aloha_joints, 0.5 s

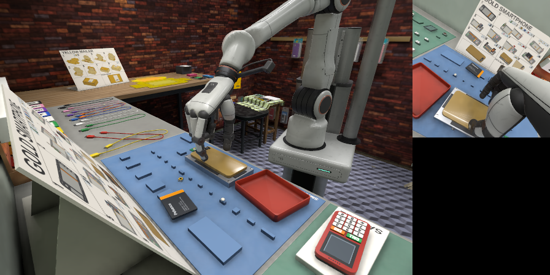R joints 24 -7 123 13 35 -31, 548 -139 59, 2 12 -99, 97 -26 -1, 38, tips 21 25 176, 21 108 178, 9 62 106, -14 57 94, -30 56 85. Torso joints 369. Base. Camera 1014 154 344, -75 -52 -41, -57 82 -1
[0.420, -0.123, 2.147, 0.224, 0.615, -0.549, 0.28, 0.021, 0.025, 0.176, 0.021, 0.108, 0.178, 0.009, 0.062, 0.106, -0.014, 0.057, 0.094, -0.030, 0.056, 0.085, 0.369, 0.000, 0.000, 0.000]

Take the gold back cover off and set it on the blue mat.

[0.420, -0.123, 2.163, 0.254, 0.585, -0.550, 0.28, 0.022, 0.024, 0.177, 0.021, 0.108, 0.178, 0.009, 0.062, 0.105, -0.014, 0.057, 0.094, -0.030, 0.056, 0.085, 0.369, 0.000, 0.000, 0.000]
